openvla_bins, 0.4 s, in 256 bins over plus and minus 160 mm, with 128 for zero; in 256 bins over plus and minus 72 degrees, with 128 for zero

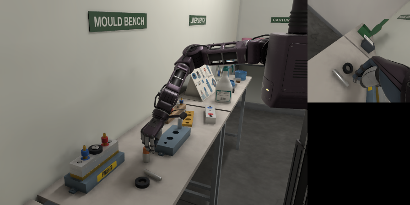R -5 174 930, -8 94 32, -59 21 -78, 0, tips 13 37 104, 20 42 105, 6 42 105, -8 34 54, -18 33 49. Base. Camera 559, 0 -95 -32

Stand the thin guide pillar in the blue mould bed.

127 133 128 126 130 125 0 127 114 133 130 138 131 128 138 131 128 128 128 129 128 128 128 128 128
